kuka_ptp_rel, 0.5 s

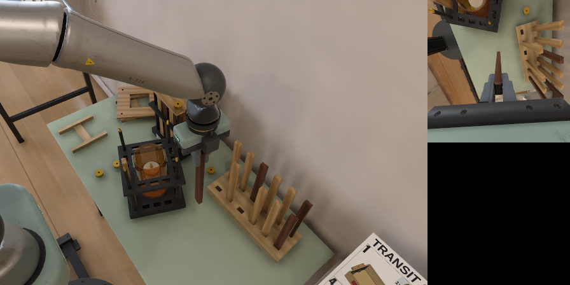R joints -11 17 -27 107 9 58 77, 492 -97 375, 0 0 -100, 99 -13 0, 11. Torso joints 592. Base. Camera 214 -436 985, 42 46 -78, 78 -62 6

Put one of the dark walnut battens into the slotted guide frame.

PTP_REL {A1 -10.53, A2 -15.58, A3 2.71, A4 8.28, A5 -8.26, A6 4.80, A7 23.18}
GRIP(0.0)
